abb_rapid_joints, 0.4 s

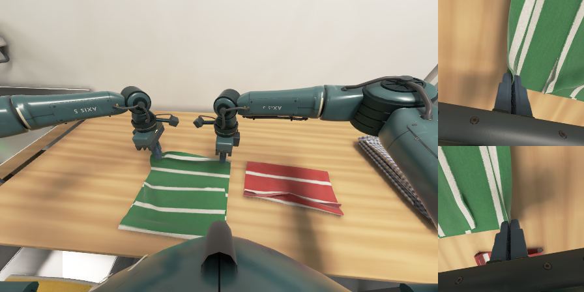R joints 96 16 -103 87 -83 76 -16, 468 -12 888, -1 5 -100, 100 -7 -1, 3. L joints 97 44 -105 94 -83 79 -46, 488 218 886, -3 -3 -100, -100 8 3, 3. Torso joints 350. Base. Head 0 43. Camera 112 0 1283, 73 0 -68, 0 -100 0
T_ROB_R: MoveAbsJ [95.7,15.6,-102.9,87.4,-82.6,76.4,-15.7], vmax, fine, tool0;
T_ROB_R: g_MoveTo 2.5;
T_ROB_L: MoveAbsJ [96.9,44.4,-105.2,94.0,-83.2,79.1,-46.4], vmax, fine, tool0;
T_ROB_L: g_MoveTo 2.8;
Set_torso [350.0];
Set_base [0.0,0.0,0.0];
Set_head [0.1,43.1];

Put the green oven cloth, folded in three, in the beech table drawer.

T_ROB_R: MoveAbsJ [100.2,17.7,-101.7,98.1,-83.6,77.5,-6.9], vmax, fine, tool0;
T_ROB_R: g_MoveTo 4.0;
T_ROB_L: MoveAbsJ [100.8,50.4,-103.9,105.0,-84.5,80.3,-41.2], vmax, fine, tool0;
T_ROB_L: g_MoveTo 4.1;
